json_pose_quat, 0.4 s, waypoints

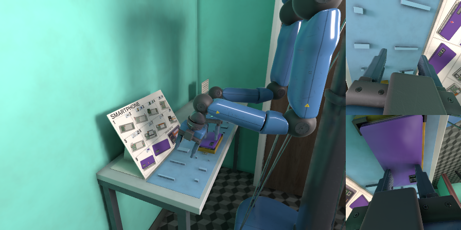R 396 23 830, 2 35 -94, -100 7 0, 46. L 457 244 871, 34 1 -94, 94 -7 34, 65. Base. Camera 210 917 1309, 37 -85 -36, -92 -38 -5
{"right": {"position": [0.396, 0.023, 0.830], "rotation": [0.129, -0.672, 0.719, 0.120], "gripper": 0.046}, "left": {"position": [0.457, 0.244, 0.871], "rotation": [0.116, 0.720, 0.672, 0.129], "gripper": 0.065}, "base": [0.000, 0.000, 0.000]}

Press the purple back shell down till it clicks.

{"right": {"position": [0.396, 0.023, 0.813], "rotation": [0.128, -0.672, 0.720, 0.120]}, "left": {"rotation": [0.115, 0.720, 0.672, 0.128]}}
